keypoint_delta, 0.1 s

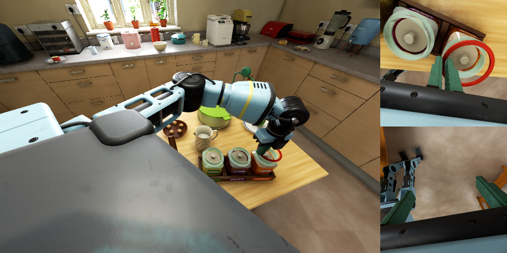R 503 268 -209, -15 97 -17, 74 0 -67, 110. L 291 446 287, -2 100 -1, 99 2 17, 7. Base. Head 42 46. Camera 620, 0 72 69, 100 0 0

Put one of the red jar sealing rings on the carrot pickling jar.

R500500500 L507504499482501499496499501 B500500500 E500500
